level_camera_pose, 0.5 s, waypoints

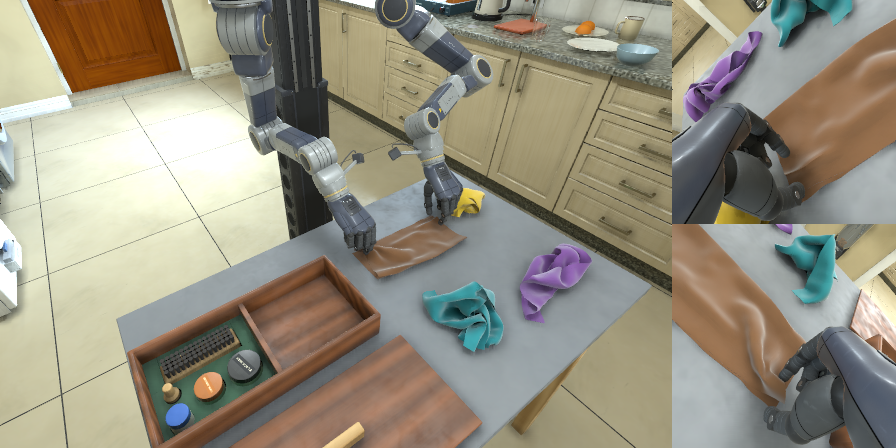R 39 626 656, 0 100 0, 69 0 -72, 18, tips 15 24 124, 15 69 126, 6 44 74, -10 40 66, -21 39 59. L 244 627 764, 0 100 0, -48 0 88, 17, tips 15 -24 124, 15 -69 126, 7 -43 74, -10 -40 66, -21 -39 59. Base. Camera 654, -2 65 76, 100 3 0
R510657414500600500569500428018t500500500i500500500m500500500r500500500l500500500 L561657441500600500452500588017t500500500i500500500m500500500r500500500l500500500 B500500500

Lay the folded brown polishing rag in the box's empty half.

R508642413500600500573500432018t500499500 L563642442500600500462500592018l499500500
